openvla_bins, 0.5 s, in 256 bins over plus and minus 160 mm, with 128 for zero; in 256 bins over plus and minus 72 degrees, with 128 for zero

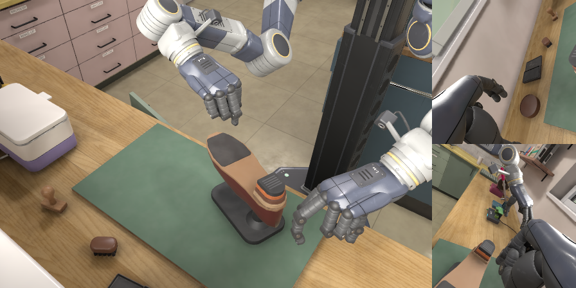R 33 -47 701, 28 81 51, 62 25 -74, 0, tips 21 44 80, 17 48 124, 6 44 75, -10 40 67, -23 38 60. L 171 140 563, -20 87 44, 97 10 24, 75, tips 15 -2 124, 24 -91 126, 7 -91 125, -10 -40 66, -21 -39 60. Base. Camera 718, 0 -73 -69

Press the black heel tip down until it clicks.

123 124 132 128 128 128 0 128 128 128 128 128 128 128 128 128 128 128 128 128 128 128 128 128 128 128 128 128 197 128 128 128 128 128 128 128 128 128 128 128 128 128 128 128 128 128 128
